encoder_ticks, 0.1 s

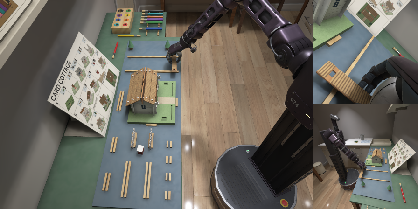R joints -2 110 -55 92 -1 0 123, 330 -585 61, 1 -1 -100, 91 -41 1, 22, tips 12 22 104, 20 56 105, 5 56 105, -8 35 48, -18 35 43. Torso joints 694. Base. Camera 709 241 877, -18 -58 -80, -93 36 -5
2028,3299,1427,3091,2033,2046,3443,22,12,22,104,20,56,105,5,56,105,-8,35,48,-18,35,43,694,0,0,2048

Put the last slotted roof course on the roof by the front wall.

2140,3323,1383,3207,2023,1936,3434,7,13,32,102,19,51,104,5,52,103,-8,35,48,-18,34,43,693,0,0,2048
